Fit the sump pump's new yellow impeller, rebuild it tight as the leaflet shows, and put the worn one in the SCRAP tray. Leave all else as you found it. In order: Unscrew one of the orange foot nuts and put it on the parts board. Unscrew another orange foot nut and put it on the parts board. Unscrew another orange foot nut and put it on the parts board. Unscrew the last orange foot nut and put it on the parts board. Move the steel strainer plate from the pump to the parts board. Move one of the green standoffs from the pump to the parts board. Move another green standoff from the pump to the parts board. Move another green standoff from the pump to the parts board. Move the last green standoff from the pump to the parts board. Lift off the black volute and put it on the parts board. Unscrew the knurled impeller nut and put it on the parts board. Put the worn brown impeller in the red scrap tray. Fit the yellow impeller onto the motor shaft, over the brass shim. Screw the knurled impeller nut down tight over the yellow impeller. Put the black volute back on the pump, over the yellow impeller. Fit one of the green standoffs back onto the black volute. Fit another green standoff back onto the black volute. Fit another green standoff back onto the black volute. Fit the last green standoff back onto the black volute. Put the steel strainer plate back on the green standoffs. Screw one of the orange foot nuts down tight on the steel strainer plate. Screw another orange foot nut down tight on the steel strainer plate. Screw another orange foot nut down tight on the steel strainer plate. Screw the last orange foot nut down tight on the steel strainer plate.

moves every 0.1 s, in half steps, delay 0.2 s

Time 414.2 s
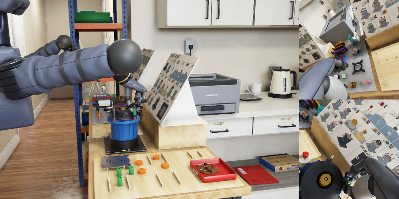C512 R487570537498600505580499560006t514535625i524554626m506557625r490543556l478542551e486513441 L423553627500600500415500448096t515512623i521394624m504394625r487393622l472396602e332538638

R500476500t500498500i500502500m500502500
R500452500t500497500i500503500m500503500e493472496
R500452500t500496500i500504500m500504500
R498464496500498500500t501490500i500514500m500511501r500499502l501498503
R499470476500492500500t501493500i500512500m500509501r500498506l500499503
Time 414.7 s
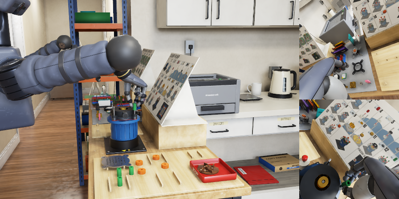C512 R487562537498600505580499560013t514531625i524558626m506560625r490543556l478542551e485509441 L423553627500600500415500448096t515512623i521394624m504394625r487393622l472396602e332538638

R501472449498482499500m500506500r500498506l500499504
R501484412498470499500r500500502l500499502
R500500382497462500500r500500502l500500502
R501514369497454500500r500500502l500500502
